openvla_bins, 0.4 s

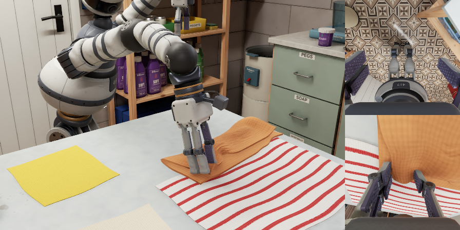R 72 102 866, 23 96 14, 57 -24 79, 41. L 28 -290 1384, 1 93 38, -16 37 -91, 120. Camera 451, -1 -93 -38

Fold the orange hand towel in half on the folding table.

131 126 133 124 127 132 52 128 128 128 128 128 128 255
